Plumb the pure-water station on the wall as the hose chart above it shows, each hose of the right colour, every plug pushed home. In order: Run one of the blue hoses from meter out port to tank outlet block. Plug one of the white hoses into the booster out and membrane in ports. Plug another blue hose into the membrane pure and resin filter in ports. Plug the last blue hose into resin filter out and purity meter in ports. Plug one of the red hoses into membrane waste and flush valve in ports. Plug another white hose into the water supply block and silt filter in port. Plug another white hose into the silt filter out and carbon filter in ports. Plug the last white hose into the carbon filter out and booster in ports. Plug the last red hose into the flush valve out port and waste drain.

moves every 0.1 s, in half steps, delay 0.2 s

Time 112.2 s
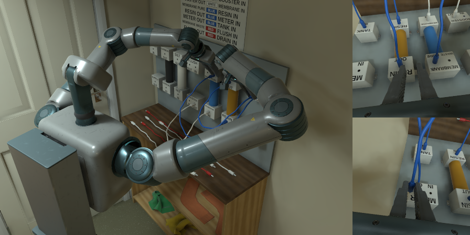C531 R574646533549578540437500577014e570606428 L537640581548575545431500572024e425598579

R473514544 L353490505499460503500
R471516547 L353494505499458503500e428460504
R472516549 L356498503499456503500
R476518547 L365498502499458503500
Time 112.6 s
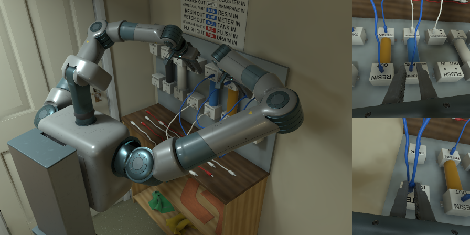C531 R571649540548578540437500578014e569605435 L515637582538576553418500558024e412592581

R488520544 L390500500498466501500
R502520539 L420500497498476501500
R511516531 L451500498
R514510522 L476500499501492502500
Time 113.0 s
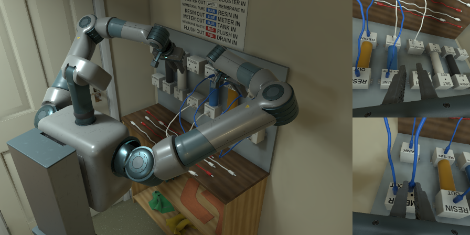C531 R569652548548578540437500578014e568604442 L497637582527576559409501541024e403587581

L488498500501496502500
L494498499
hold
hold
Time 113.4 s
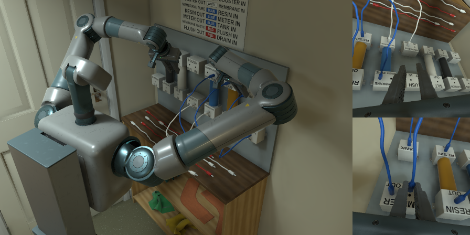C531 R571653551548578540437499577014e569605444 L494637582525576560407500538024e402587581

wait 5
L497500499
hold
hold
hold
hold
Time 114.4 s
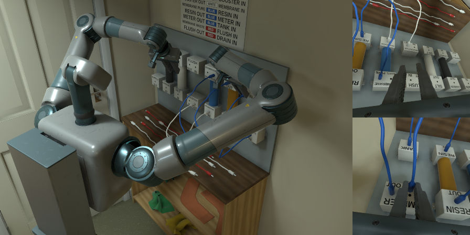C531 R571653550548578540437499577014e569605444 L494637582524576560407500538024e402587581

hold
R501496504501500497500
R504496509e495494510
R509496513
R511496514501498497500
R513496516
R514496515
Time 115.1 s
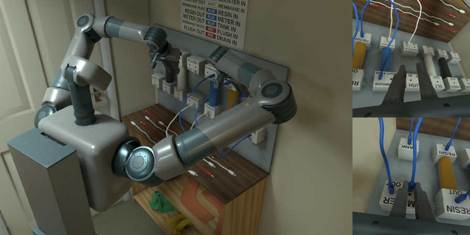C531 R572653552549578540437500577014e568605445 L494637582524576560407500538024e402587581

R514498515
R513496513
hold
hold
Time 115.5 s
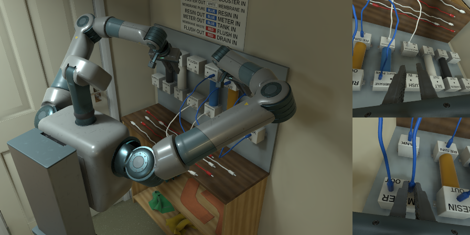C531 R574653554549578540436500577014e568605446 L494637582524576560407500538024e402587581

hold
hold
R508496509503502498500
R515496512504502495500
R520496516
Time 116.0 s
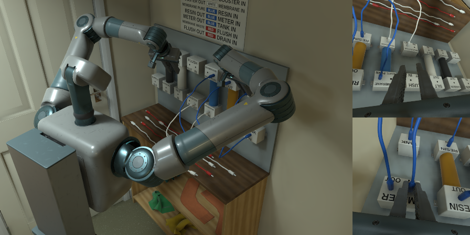C531 R575653555549578540436500577014e568605447 L494637582524576560407500538024e402587581

R523496516
R523494516
hold
R506496506503500498500
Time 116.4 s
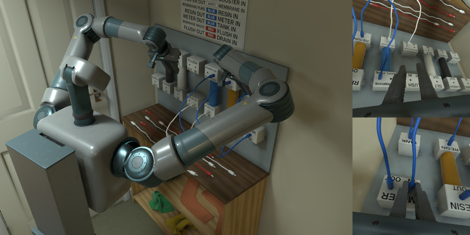C531 R576653556549578540437501577014e568606448 L494637582525576560407500538024e402587581

R497498499502500499500
R494500499
R492500498
hold
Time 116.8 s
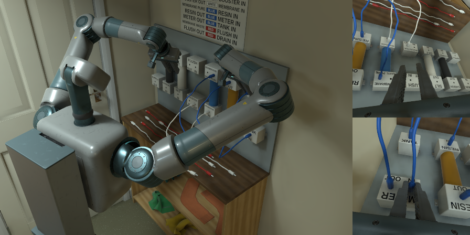C531 R576653556549578540437501577014e568606448 L494637582524576560407500538024e403587581

hold
hold
hold
hold
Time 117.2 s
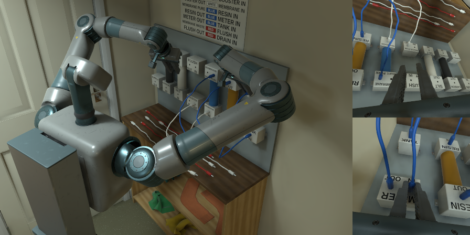C531 R576653556550577540437501577014e568606448 L494637582524576560407500538024e402587581

R497498499
R501496502500500500510
hold
R501496502
R500496500
hold
